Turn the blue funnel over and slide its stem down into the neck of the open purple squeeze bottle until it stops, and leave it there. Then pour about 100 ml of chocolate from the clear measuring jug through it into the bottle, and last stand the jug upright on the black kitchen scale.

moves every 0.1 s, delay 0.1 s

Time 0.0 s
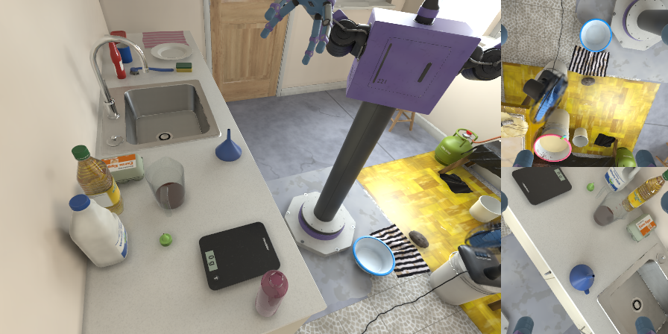C547 R534570443455573449438515577195t500390679i609500679m500609679r391500679 L724594400500600500404500529195t500610679i610500679m500390679r390500679

hold
Ri503500499r497500499
Ri513500494r487500494
Ri523500489r477500489
Ri530500482r470500482
Ri521500487r479500487
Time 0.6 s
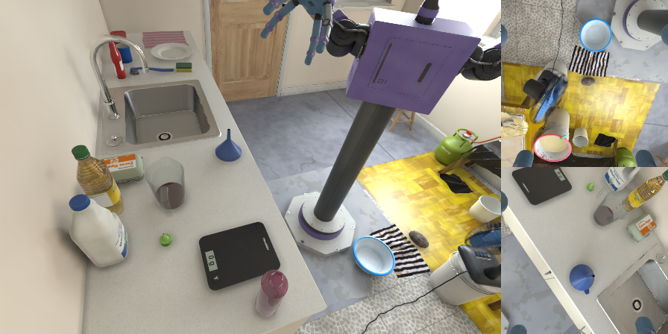C547 R534570443455573449438515577195t500390679i632500668m500609679r368500668 L724594400500600500404500529195t500610679i610500679m500390679r390500679

Ri514500489r486500489
Ri506500495r494500495
hold
Rt500501500m500499500
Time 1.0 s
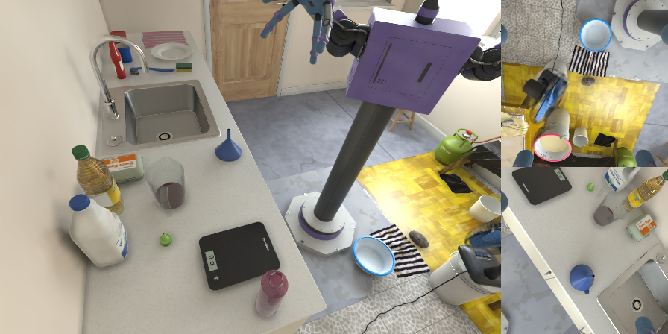C547 R534570443455573449438515577195t500390679i646500658m500609679r354500658 L724594400500600500404500529195t500610679i610500679m500390679r390500679

R501502499501499499500t500512500m500488500
R502505497502498498500t500512500
R505510493505496496500t500510499m500490499
R508515489507493494500t500506500m500490500
R511519484508491492500t500505500m500489500
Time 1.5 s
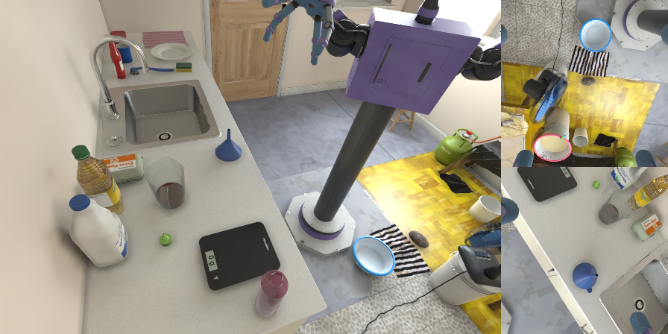C547 R536573441460578451435514575172t500404679i646500658m500596679r354500658 L724594400500600500404500529195t500610679i610500679m500390679r390500679

R513523479508489489500t500505500m500488500
R516524474508489487500t500507500m500489500
R518524469506489485500t500508500m500489500
R518523463503490484500t500508500m500488500
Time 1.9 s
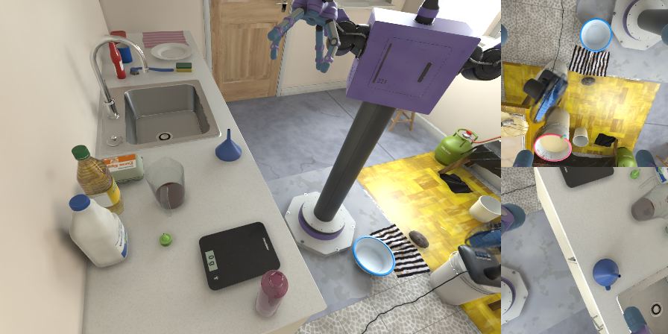C547 R542583432481588457427516566150t500412679i646500658m500581679r354500658 L724594401500600500404500529195t500610679i610500679m500390679r390500679

R516523457499491483500t500508500m500488500
R513522453496493484500t500508500m500488500
R509521450494496485500t500508500m500488500
R503521449492499486500t500508500m500488500
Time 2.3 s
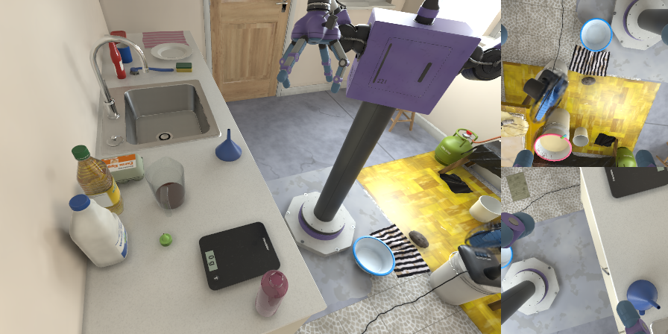C547 R550593414506589456425534557124t500423679i646500658m500567679r354500658 L724594400500600500404500529195t500610679i610500679m500390679r390500679

R498521449490502487500t500508500m500488500
R492522450489505489500t500511500m500488500
R487523451488508490500t500512500m500487500
R483525454488510492500t500512500m500487500
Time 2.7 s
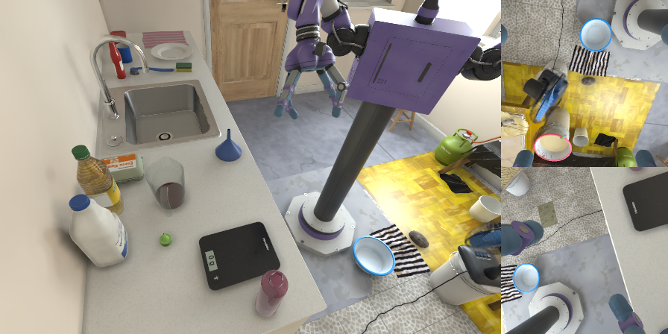C547 R548602392519581445435553555097t500435679i646500658m500552679r354500658 L724594400500600500404500529195t500610679i610500679m500390679r390500679

R478527458488512493500t500512500m500487500
R476530462488514493500t500512500m500487500
R475534467489515494500t500513500m500494500
R480539477490515494500t500513500m500494500
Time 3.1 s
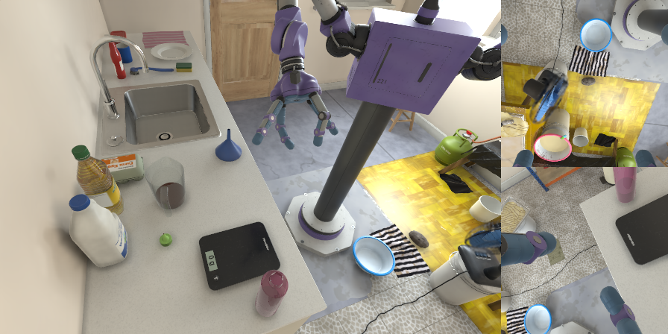C547 R539614374517569430452568555066t500451679i646500658m500536679r354500658 L724595400500600500404500529195t500610679i610500679m500390679r390500679

R488543486491515494500t500513500
R500538495492513494500t500503499m500497499
R510527501495509496500t500506497i498500502m500489495r502500502
R515518505497506497500t500505500i500500499m500499500r500500499
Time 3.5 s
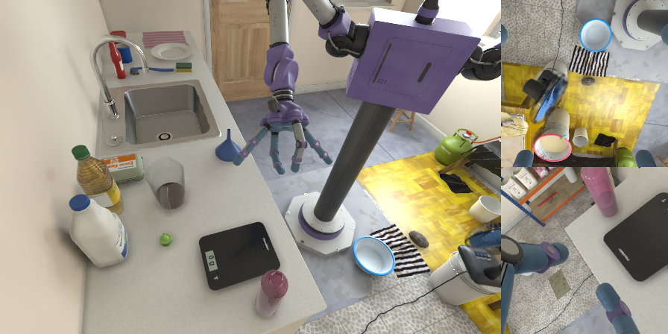C547 R536630369508560420469578555049t500463678i646500658m500532679r354500658 L724594400500600500404500529195t500610679i610500679m500390679r390500679

R515515508498505498500t500506499i499500501m500493498r501500501
R513515509498505498500t500510496i496500503m500486493r504500503
R506511509498509500500t500500501i504500497m500504501r496500496
R496506510498513501500i503500497r497500497
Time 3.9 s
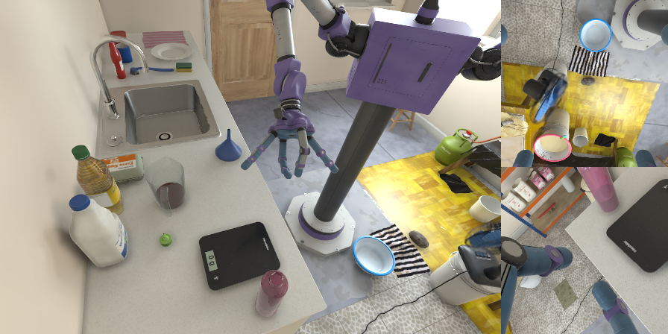C547 R541636373503557418476580555027t500473675i642500661m500520674r358500661 L724594400500600500404500529195t500610679i610500679m500390679r390500679

R483502511499516503500
R471500511500517505500
R465499512502518506500
R463499515503519506500
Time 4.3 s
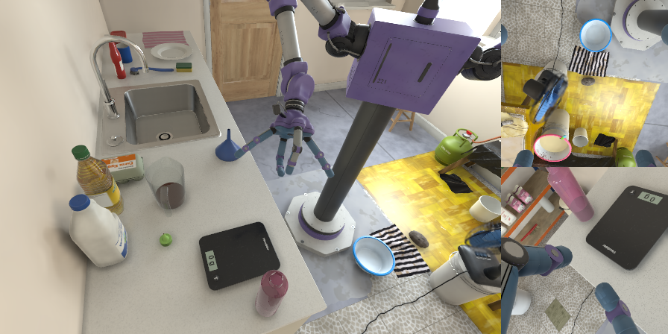C547 R532637377481555419485580558043t500468679i645500658m500531678r355500658 L724595400500600500404500529195t500610679i610500679m500390679r390500679

R461500518504519506500
R461502521505518505500
R462503524507518505500
R464503527509518504500
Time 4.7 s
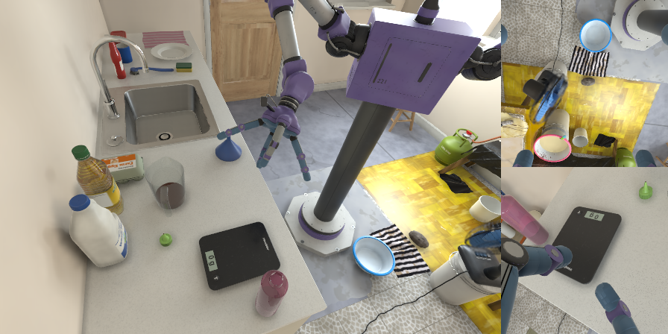C547 R515638386457558430496576565044t500468679i645500658m500531678r355500658 L724595400500600500404499529195t500610679i610500679m500390679r390500679

R466504529510518504500
R469505532511517503500
R473507534512516502500
R476507536513516500500
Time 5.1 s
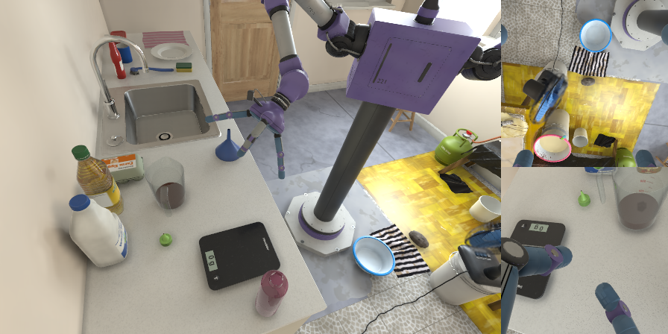C547 R501640399440564452509565575044t500468679i645500658m500531678r355500658 L724595400500600500404499529195t500610679i610500679m500390679r390500679

R479508537514515499500
R482508537514514498500
R487508538515513497500
R491509538516512496500
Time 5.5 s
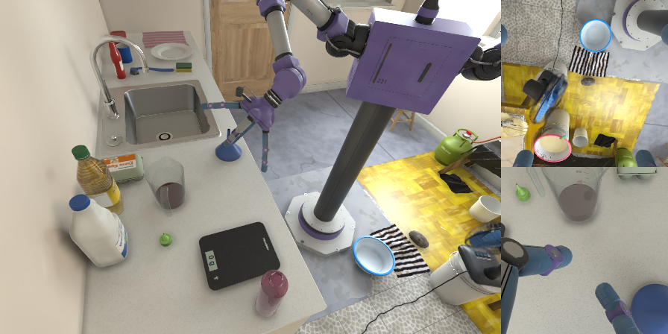C547 R492644416435573478526549583044t500468679i645500658m500531678r355500658 L724594400500600500404499529195t500610679i610500679m500390679r390500679

R494509538516511495500
R497508537516510493500
R501507536516508492500
R503506533515507491500
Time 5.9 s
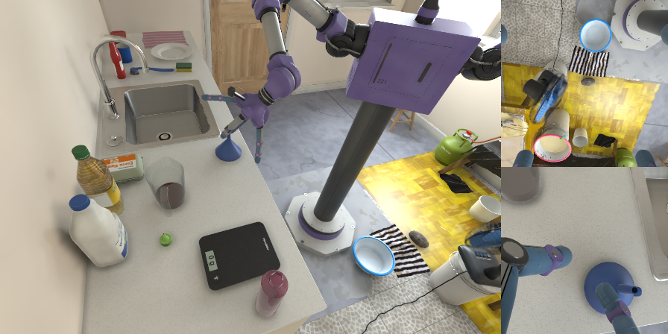C547 R491648433440580504542526587044t500468679i645500658m500531678r355500658 L724594400500600500404499529195t500610679i610500679m500390679r390500679

R504505528513506491500
R504503523512505492500
R504502517509503494500
R503501511506502496500
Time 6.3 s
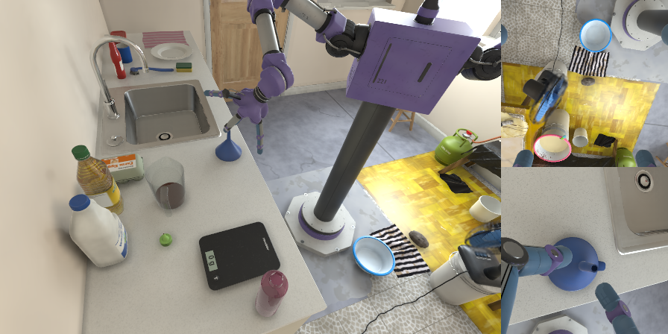C547 R494650445451584523549505587044t500468679i645500658m500531678r355500658 L724594400500600500404500529195t500610679i610500679m500390679r390500679

R501501505
hold
hold
hold
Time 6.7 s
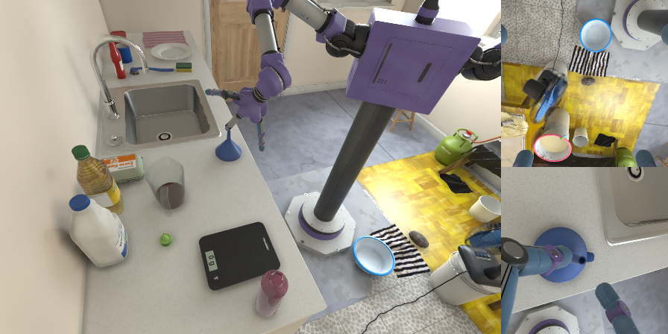C547 R494651447454585526550500586044t500468679i645500658m500531678r355500658 L724595400500600500404500529195t500610679i610500679m500390679r390500679

R497506502t500501500
R496514503t500504498i499500501m500495498r501500501
R493524504t500502500i501500500m500498500r499500500
R493530504t500504498i499500501m500495498r501500501
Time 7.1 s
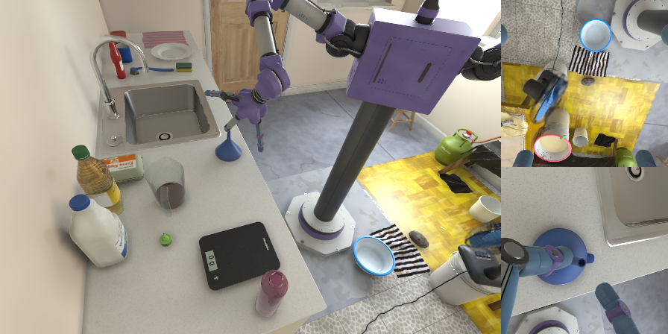C547 R493655448454585527551500586039t500471678i645500658m500529678r355500658 L724594401500600500404500529195t500610679i610500679m500390679r390500679

R494531504t500507497i494500505m500490496r506500505
R496527503t500501500i499500500m500499500r501500500
R498522501t500502500i501500499m500497499r499500499
R499516500t500495502i509500492m500507503r491500492
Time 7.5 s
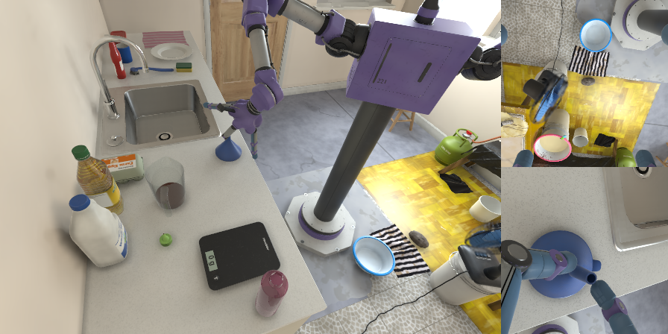C547 R491667450454585527551500586030t500474677i639500664m500524676r361500664 L724594400500600500404500529195t500610679i610500679m500390679r390500679

R500509500t500496502
R500503500500500499500i505500496r495500496
Ri503500497m500502501r497500497
Ri501500499r499500499
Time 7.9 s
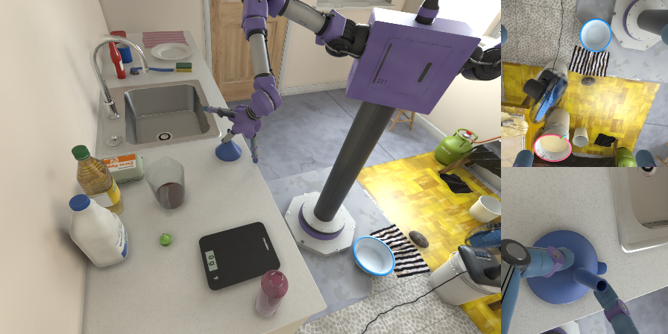C547 R490671450454585527551500586040t500470679i645500658m500530678r355500658 L724594400500600500404500529195t500610679i610500679m500390679r390500679

Rt500506500m500495501
Rt500513500m500489500
Rt500513500m500488500
R501500500t500502499m500496499
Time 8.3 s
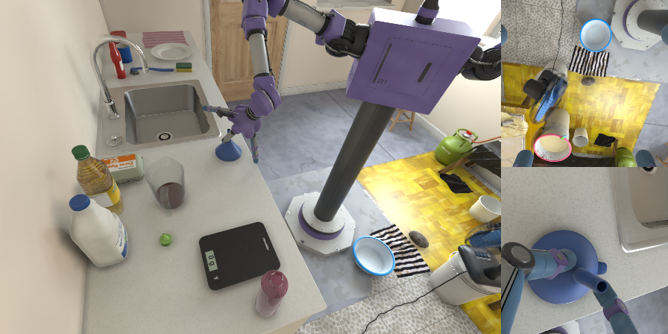C547 R490670450454585527551500586024t500479679i646500658m500523679r354500658 L724595400500600500404500529195t500610679i610500679m500390679r390500679

R501500500500499500500t500505497i497500502m500491496r503500502
Rt500502499i499500500m500497499r501500500
R500500499t500506499i498500501m500494498r502500501
Rt500508497i495500504m500491495r505500504
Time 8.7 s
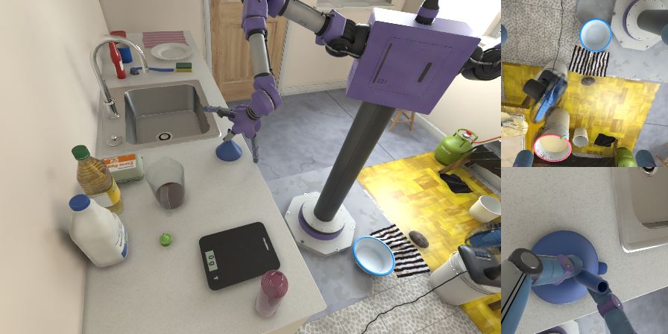C547 R491670450454585526550500587015t500483678i644500659m500518678r356500659 L724594400500600500404500529195t500610679i610500679m500390679r390500679

Rt500508496i493500505m500488494r507500505
Ri492500506r508500506
Ri492500506r508500506
R501500500i492500505r508500505
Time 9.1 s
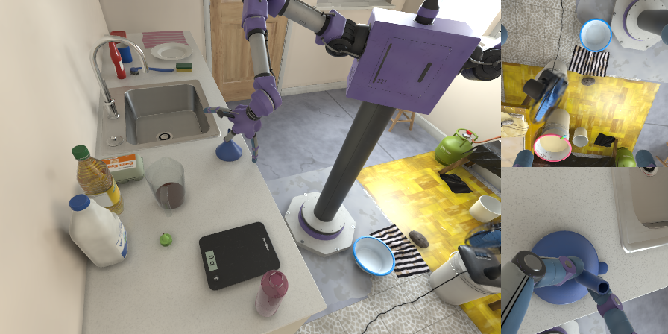C547 R491670450454585526550500587013t500485678i636500665m500517678r364500665 L724594400500600500404500529195t500610679i610500679m500390679r390500679

Ri492500505r508500505
R500500500i492500505r508500505
hold
R500499500i494500504r506500504
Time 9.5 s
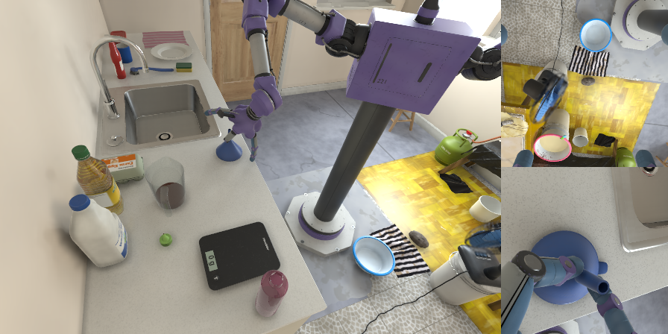C547 R491670450454585526550500587013t500485678i626500671m500517678r374500671 L724595400500600500404500529195t500610679i610500679m500390679r390500679

R500493500i493500504r507500504
R500486500i493500504r507500504
R500476500i493500503r507500503
R500469500499500499500
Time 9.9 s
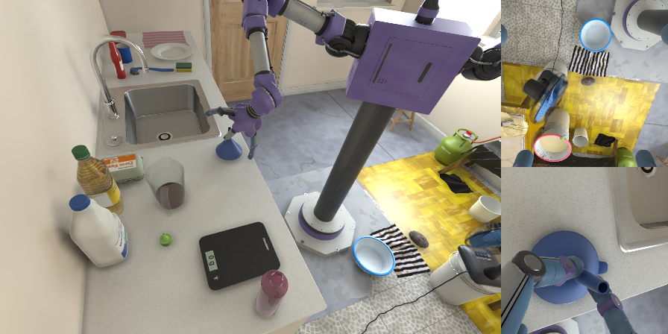C547 R491666450454585526550500587013t500485678i619500676m500517678r381500676 L724595400500600500404500529195t500610679i610500679m500390679r390500679

R498474498497501494500
R497484495495501488500
R494492490494500484500
R492495487493499484500
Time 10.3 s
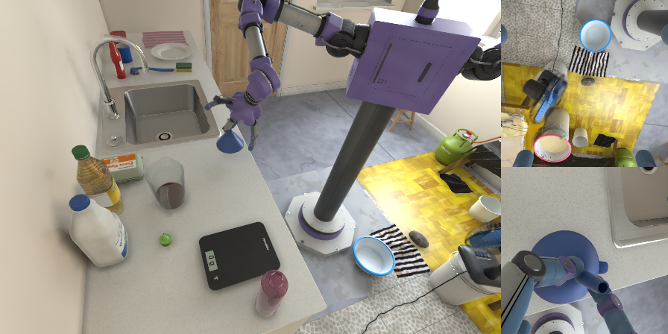C547 R491657447465591521550499587013t500485678i615500677m500517678r385500677 L724594400499600500404499529195t500610679i610500679m500390679r390500679

R491498485493499484500
R493502484492499484500
R495502483491498485500
R498503482490498485500
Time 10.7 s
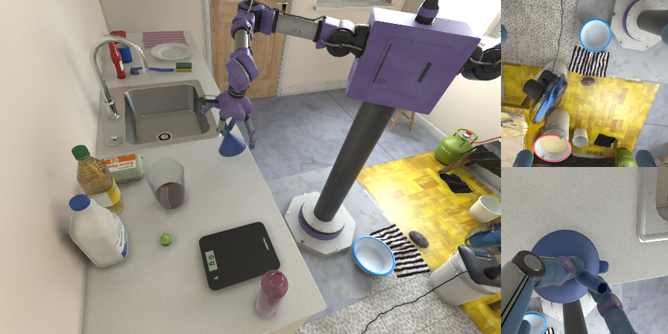C547 R488656441488599510548497588013t500485678i615500677m500517678r385500677 L724594400500600500404500529195t500610679i610500679m500390679r390500679

R499504481489498484500
R500504481489498485500
R501503481489498485500
R503503482489498485500
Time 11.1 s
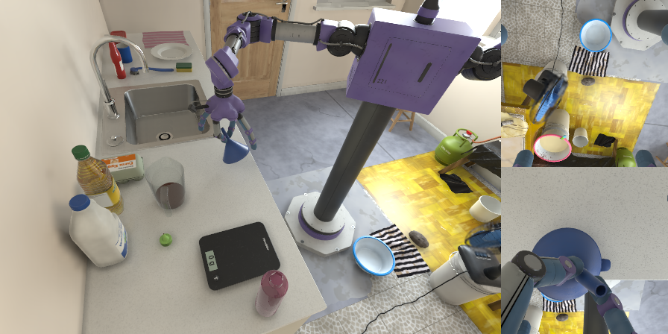C547 R489658433511599495544500590013t500485678i615500677m500517678r385500677 L724594400500600500404500529195t500610679i610500679m500390679r390500679

R503503483490499485500
R502502486491499485500
R497504491494498487500
R490508499498498490500
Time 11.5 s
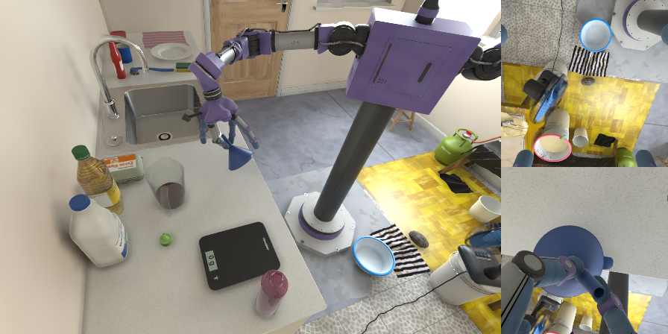C547 R491658426533593482543503590013t500485678i615500677m500517678r385500677 L724594400500600500404500529195t500610679i610500679m500390679r390500679

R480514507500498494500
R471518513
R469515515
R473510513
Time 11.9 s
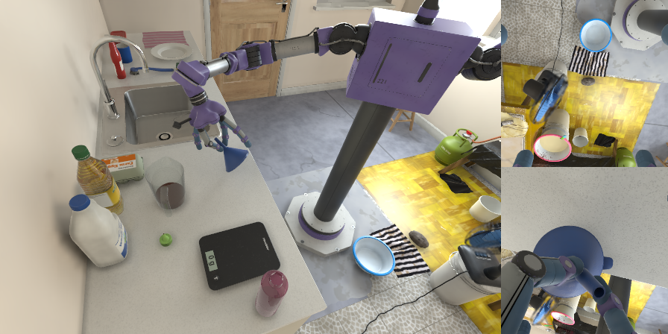C547 R481664429541590482540500591013t500485678i615500677m500517678r385500677 L724594400500600500404500529195t500610679i610500679m500390679r390500679

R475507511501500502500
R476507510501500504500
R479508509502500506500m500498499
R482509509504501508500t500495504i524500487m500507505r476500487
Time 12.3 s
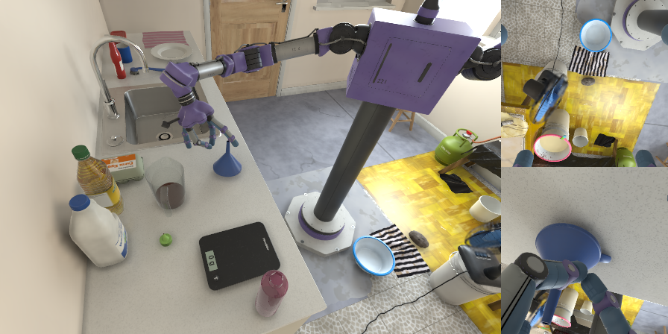C547 R471668434538591483540500591000t500491675i615500677m500508674r385500677 L724594400500600500404500529195t500610679i610500679m500390679r390500679

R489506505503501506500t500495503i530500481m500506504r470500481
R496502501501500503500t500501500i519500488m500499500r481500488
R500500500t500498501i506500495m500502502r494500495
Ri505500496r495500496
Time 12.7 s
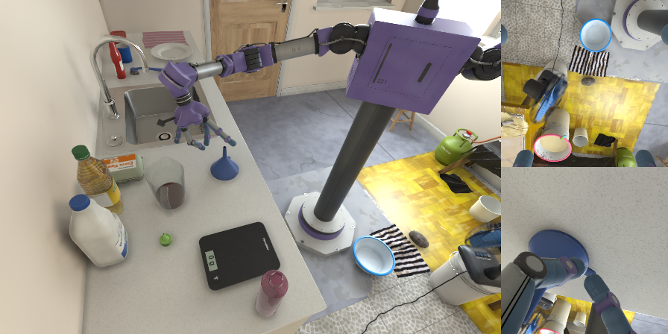C547 R467670435532594485541500591004t500488677i639500664m500511676r361500664 L724594400500600500404500529195t500610679i610500679m500390679r390500679

hold
Rt500492501i505500496m500509501r495500496
R501498498500499502500t500485500i504500496m500516500r496500496
R502496496500497504500
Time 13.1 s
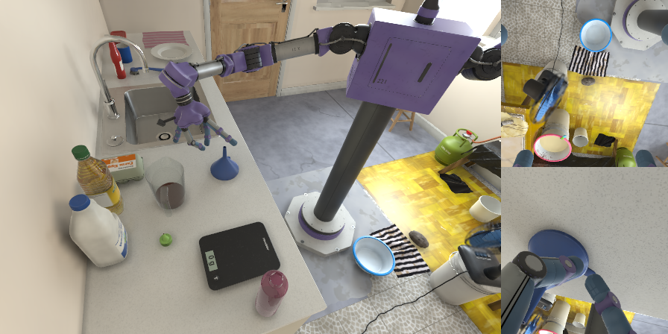C547 R467670436532594485541501591017t500481679i644500660m500518679r356500660 L724594400500600500404500529195t500610679i610500679m500390679r390500679

R504494495500495507500
R507494494501493509500
R509493494502491512500
R511492493502490514500
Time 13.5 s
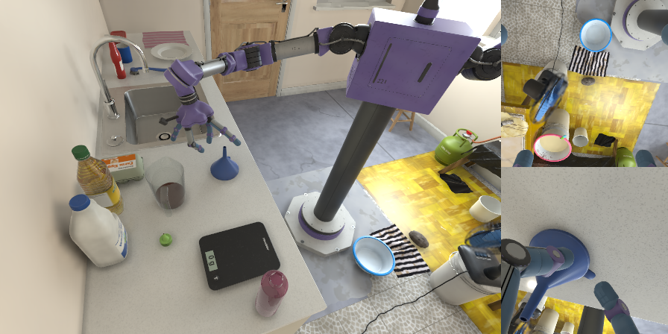C547 R469668433522597489532504595039t500470679i646500658m500530679r354500658 L724594400500600500404500529195t500610679i610500679m500390679r390500679

R514489493502490515500
R517486493502490514500
R520481491501490514500
R522478490500489514500
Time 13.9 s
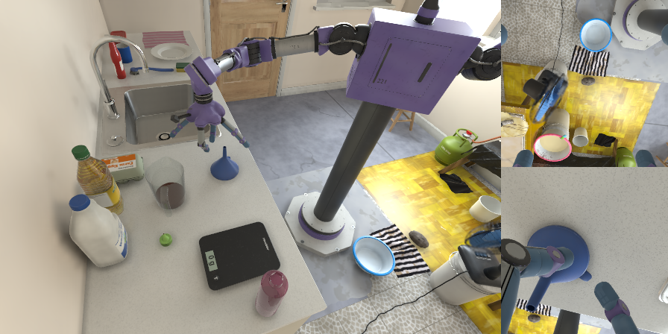C547 R474662430501600493517506598040t500470679i646500657m500530679r354500657 L724595400500600500404500529195t500610679i610500679m500390679r390500679

R523477490500489513500
R523480491500489513500
R522485492499488513500
R520490493500488513500
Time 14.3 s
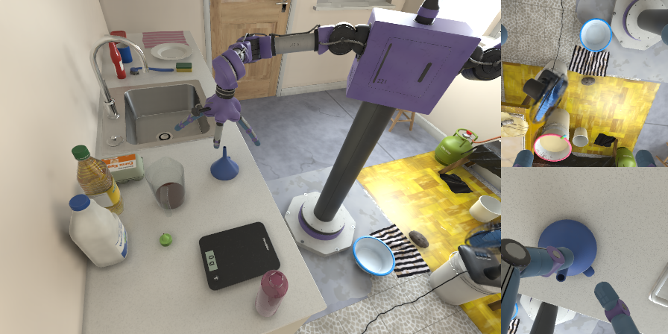C547 R483653426481598492499508600040t500470679i646500657m500530679r354500657 L724595400500600500404500529195t500610679i610500679m500390679r390500679

R516499494501489513500
R512507495501489513500
R507515498502490513500
R504518499502492512500
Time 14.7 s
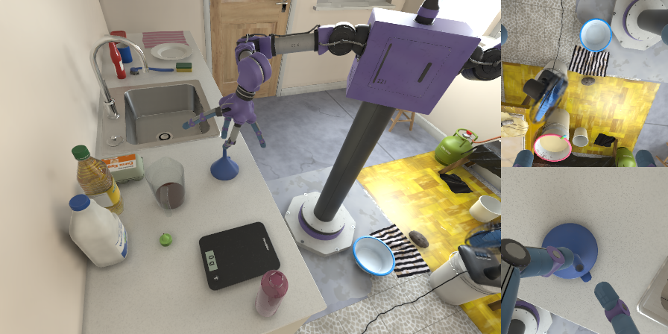C547 R489654424464592488480505598040t500470679i646500657m500530679r354500657 L724595400500600500404500529195t500610679i610500679m500390679r390500679

R501521499501494509500
R500521501501496506500
R499521500
R498522499
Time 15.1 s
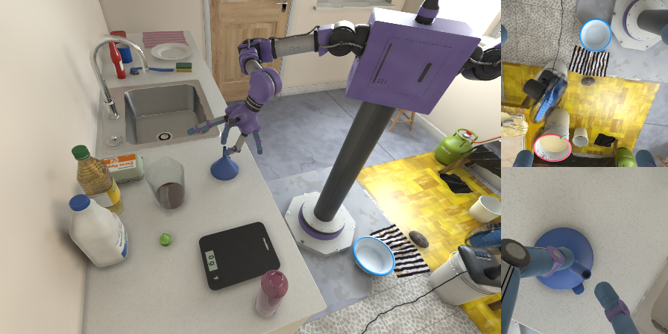C547 R489662424454588487473500596040t500470679i646500657m500530679r354500657 L724594401500600500404500529195t500610679i610500679m500390679r390500679

R498520500
R499515500
R500508499
hold
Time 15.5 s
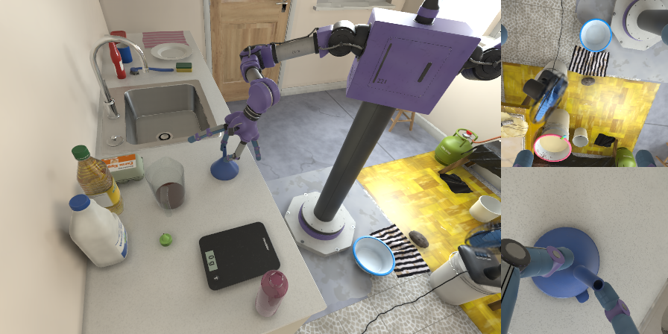C547 R488670424454588487473500596040t500470679i646500657m500530679r354500657 L724594400500600500404500529195t500610679i610500679m500390679r390500679

hold
hold
Rt500507500m500493500
Rt500512500m500488500
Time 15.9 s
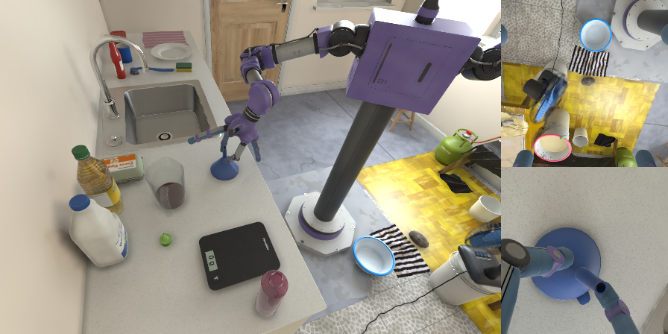C547 R488670424454588487473500596037t500472679i646500657m500529679r354500657 L724595400500600500404500529195t500610679i610500679m500390679r390500679

Rt500512500m500488500
Rt500508500m500491500
Rt500504498i499500501m500494497r501500501
Rt500507496i494500505m500489494r506500505
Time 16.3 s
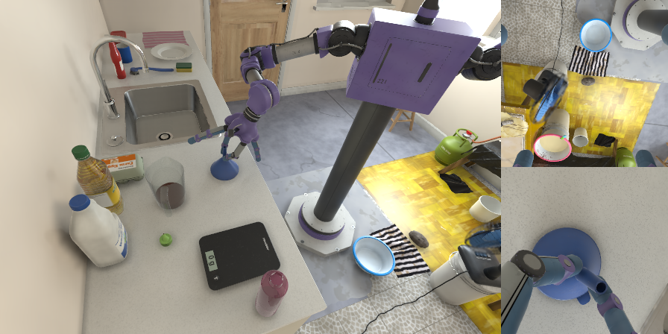C547 R488670424454588487473500596015t500483679i646500658m500518679r354500658 L724594400500600500404500529195t500610679i610500679m500390679r390500679

Rt500511493i492500506m500484490r508500506
Rt500510494i492500506r508500506
Ri492500506r508500506
Rt500509495i492500505r508500505
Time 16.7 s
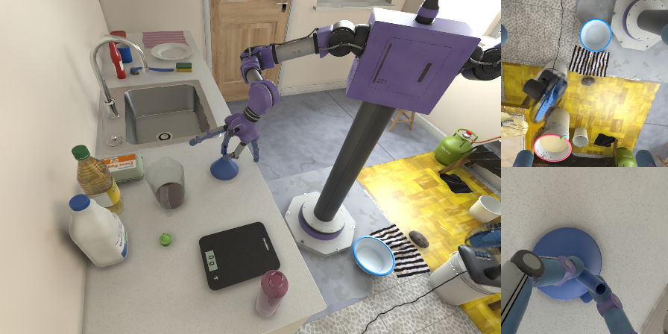C547 R488670424454588487473500596012t500485678i636500665m501517678r364500665 L724594400500600500404500529195t500610679i610500679m500390679r390500679

Ri492500505m499485492r508500505
Ri492500505r508500505
Ri493500504r507500504
R500499500i493500504r507500504
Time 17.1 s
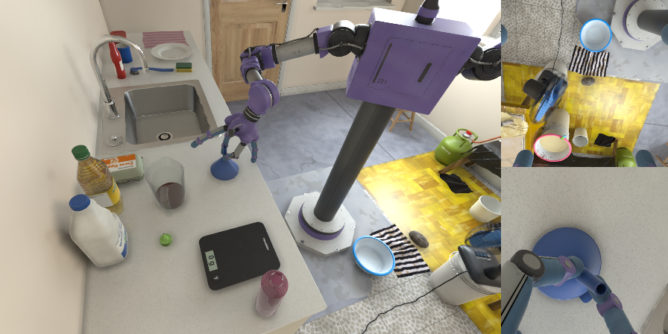C547 R488670424454588487473500596012t500485678i626500671m500517678r374500671 L724594400500600500404500529195t500610679i610500679m500390679r390500679

R500493500i493500504r507500504
R500486500500500499500
R501482500500502496500i494500503r506500503
R502482501501503492500
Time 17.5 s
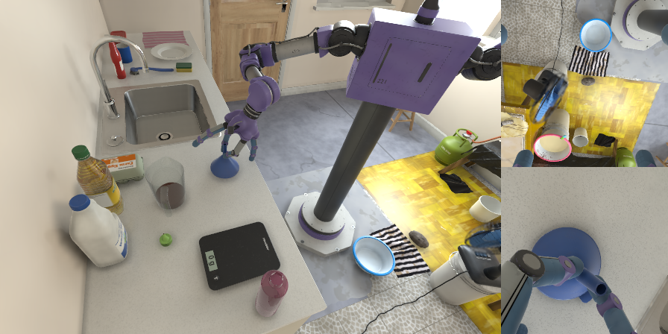C547 R489665424456589487474501596012t500485678i619500675m500517678r381500675 L724594400500600500404500529195t500610679i610500679m500390679r390500679

R502489501501505488500
R502496502501506485500
R503499502501506483500
R503499502501506482500
